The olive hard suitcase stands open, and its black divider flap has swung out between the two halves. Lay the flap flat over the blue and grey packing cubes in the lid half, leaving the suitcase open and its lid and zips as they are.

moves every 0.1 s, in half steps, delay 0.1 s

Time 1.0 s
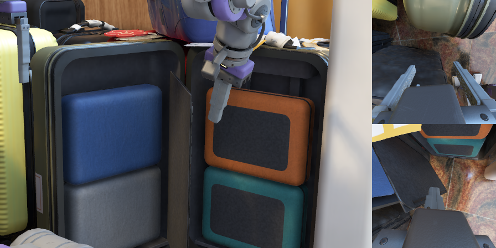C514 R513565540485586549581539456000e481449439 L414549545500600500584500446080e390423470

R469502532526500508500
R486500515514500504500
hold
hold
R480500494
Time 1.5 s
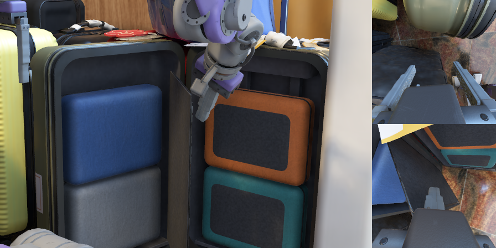C514 R508565546481576562579549463000e482452440 L414549545500600500584500446080e390423470

R454500489499500502500
R429498487499498504500
R416500490498498506500
R408500497498498506500
R406500505498496506500
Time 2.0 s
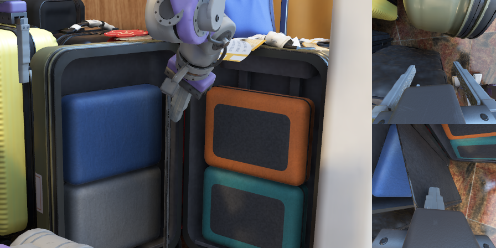C514 R492565543478576561577552463000e477448440 L414549545500600500584500446080e390423470

R405500514498496506500
R406500520498498506500
R408500528498498506500
R413500534500498507500
R425500537498498506500
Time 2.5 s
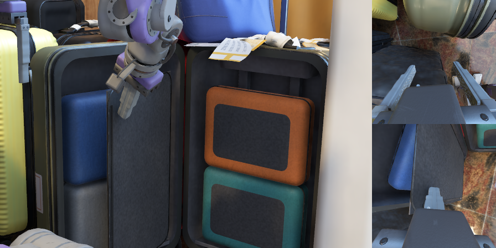C514 R467565548473576560575555464000e469447443 L414549545500600500584500446080e390423470

R438500536499498504500
R454500530499498504500
R471500522
R480500516
R485500512
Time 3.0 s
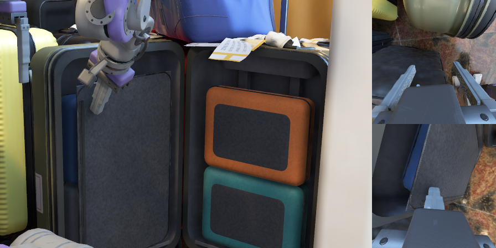C514 R454565556469575559574558465000e463450447 L414549545500600500584500446080e390423470

R489500510501500503500
R489500510
R490500508
R490500508
R493500507
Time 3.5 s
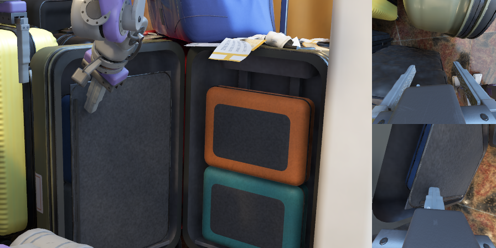C514 R451565559468574559573559465000e462451448 L414549545500600500584500446080e390423470

R493500507
hold
hold
hold
R519496479499498502513
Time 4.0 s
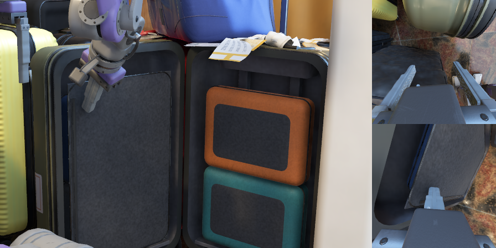C514 R450565560468574559573559465000e461452449 L414549545500600500584500446080e390423470

R537492455499498502540
R547484432500500500540
R544472421500500500540
R538462417500500500540
R531458420500500500540
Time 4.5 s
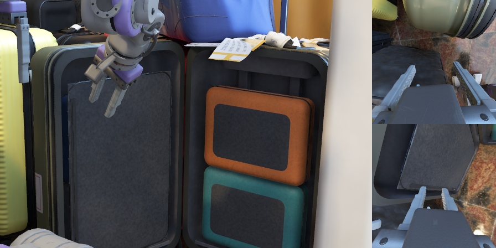C514 R460560545468574559573559465040e465444443 L414549545500600500584500446080e390423470

R521460432500500500532
R512468448
R507482471
hold
hold
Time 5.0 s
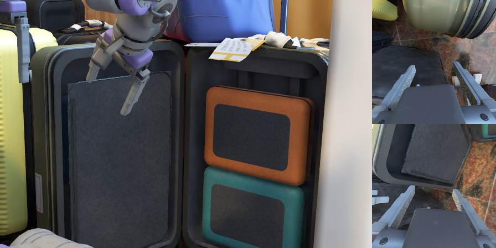C514 R464552531468574559573559465079e467432432 L414549545500600500584500446080e390423470

hold
hold
hold
hold
hold
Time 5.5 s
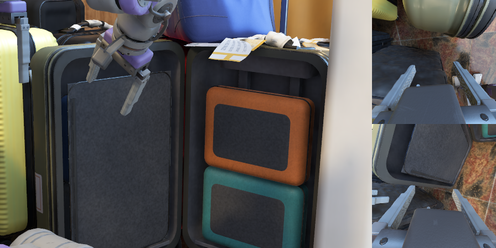C514 R464553531468574559573559465079e467432432 L414549545500600500584500446080e390423470

hold
hold
hold
hold
hold
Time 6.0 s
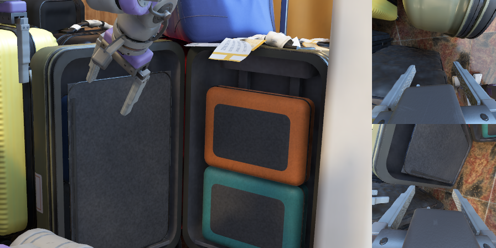C514 R464553531468574559573559465079e467432432 L414549545500600500584500446080e390423470

done
